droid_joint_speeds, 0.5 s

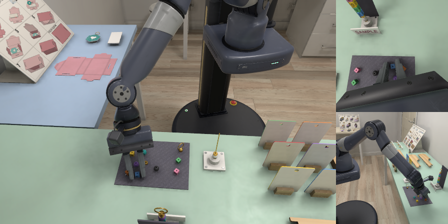R joints 55 68 59 41 42 94, 507 -471 21, 53 1 -85, 3 -100 1, 20. Torso joints 480. Camera 819 -419 566, -69 9 -72, 18 98 -4

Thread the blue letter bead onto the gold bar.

[0.00, 0.00, 0.00, 0.00, 0.00, 0.00, 0.92, 0.000]
